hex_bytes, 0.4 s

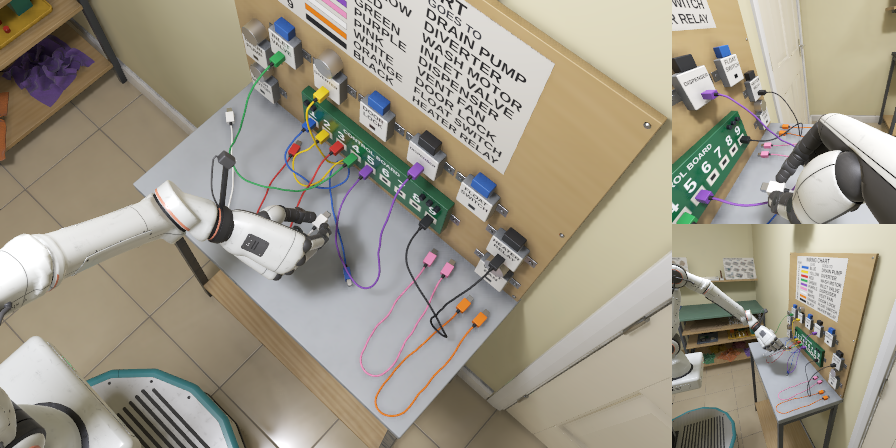R -55 1206 500, 47 72 51, 72 1 -69, 3, tips 21 50 176, 23 83 178, 10 64 89, -14 61 79, -31 60 72. Base. Camera 1368, -1 92 38, 100 1 0

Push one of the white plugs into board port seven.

9F49FDBBB800800800FFF800800800800800800800800800800800800800800800800800800
